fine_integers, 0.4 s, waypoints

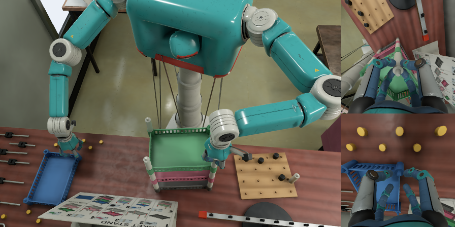R 554 -344 80, 11 -4 -99, 45 89 2, 35, tips 0 -24 123, 24 0 123, 0 25 123, -25 0 123. L 439 279 351, 0 0 -100, 76 64 0, 17, tips 0 15 121, 15 0 121, 0 -15 122, -15 0 121. Base. Camera 788 326 1168, -46 -27 -85, -42 91 -6
55432,-34362,8024,6943,29412,-181,3511,0,-2398,12287,2428,0,12279,0,2453,12320,-2452,0,12312,43939,27883,35122,13224,28446,28,1708,0,1503,12130,1523,0,12122,0,-1545,12166,-1528,0,12109,0,0,0

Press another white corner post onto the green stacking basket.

55455,-34349,7974,6943,29417,-179,3514,0,-2408,12286,2439,0,12275,0,2426,12251,-2409,0,12269,43945,27860,34967,13223,28459,13,2150,0,1703,12130,1723,0,12122,0,-1656,12133,-1764,0,12106,-3,1,0
